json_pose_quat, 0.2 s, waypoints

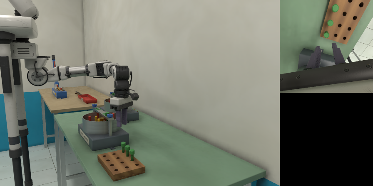R 591 -432 984, 0 0 -100, -78 -63 0, 31. Base. Camera 322 -1365 1290, 35 92 -17, 94 -35 1
{"arm": {"position": [0.591, -0.432, 0.984], "rotation": [0.001, 0.902, -0.432, -0.001], "gripper": 0.031}, "base": [0.000, 0.000, 0.000]}

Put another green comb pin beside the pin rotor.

{"arm": {"position": [0.599, -0.483, 0.960], "rotation": [0.004, 0.904, -0.428, 0.005]}}
